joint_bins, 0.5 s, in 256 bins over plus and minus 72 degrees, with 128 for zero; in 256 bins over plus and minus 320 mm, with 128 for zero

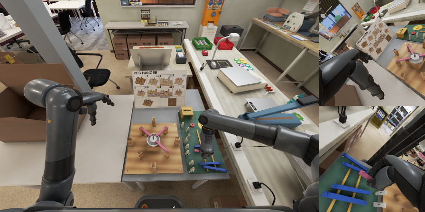R joints 39 61 -68 104 94 -88 -125, 379 -257 85, 2 0 -100, -99 17 -2, 7, tips 17 35 124, 25 59 125, 6 59 125, -13 41 58. L joints 6 20 3 140 30 -106 2, 459 253 343, -1 1 -100, -94 34 1, 96, tips 17 13 122, 29 -106 123, 6 -107 125, -18 -107 121. Torso joints 750. Base. Head 0 49. Camera 128 0 760, 66 0 -75, 0 -100 0

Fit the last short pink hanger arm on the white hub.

122 127 138 155 113 164 225 0 128 128 128 128 128 128 128 128 128 128 128 127 128 128 128 128 128 128 128 255 128 128 128 128 128 128 128 128 128 128 128 128 128 128 128 128 128 128
